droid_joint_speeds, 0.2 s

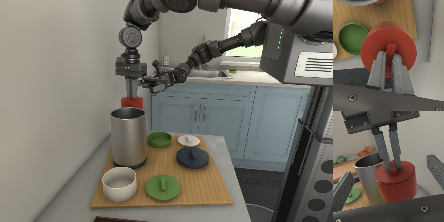R joints 69 19 -106 78 23 16 -105, 618 87 237, 26 97 1, 97 -26 0, 110. L joints 103 7 -119 62 -72 23 42, 639 151 221, 0 0 -100, 97 -23 0, 11. Torso joints 803. Camera 348 854 432, 20 -92 -34, -97 -22 3

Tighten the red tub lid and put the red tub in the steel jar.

[0.00, 0.00, 0.00, 0.00, 0.00, 0.00, 0.00, 0.00, 0.16, 0.00, -0.06, 0.06, -0.02, 0.15, 2.05, 1.00, -0.001]
